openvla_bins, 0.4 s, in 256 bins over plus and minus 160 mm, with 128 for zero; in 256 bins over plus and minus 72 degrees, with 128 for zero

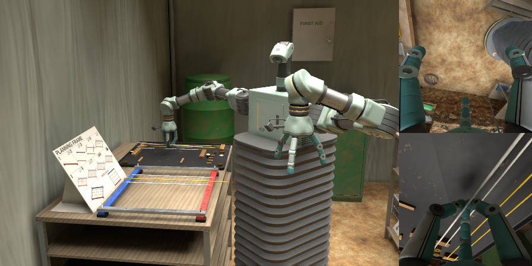R -177 73 2419, 2 97 26, 15 -26 95, 0, tips 0 -7 146, 6 3 146, -6 3 146. L 299 89 1266, 2 97 26, -56 -20 80, 142, tips 0 82 147, 71 -41 147, -71 -41 147. Base. Camera 743, -2 -97 -26

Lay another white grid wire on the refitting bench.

128 112 123 128 128 128 0 128 128 128 128 128 128 128 128 128 128 128 128 128 128 128 255 128 128 128 128 128 128 128 128 128 128 128 128
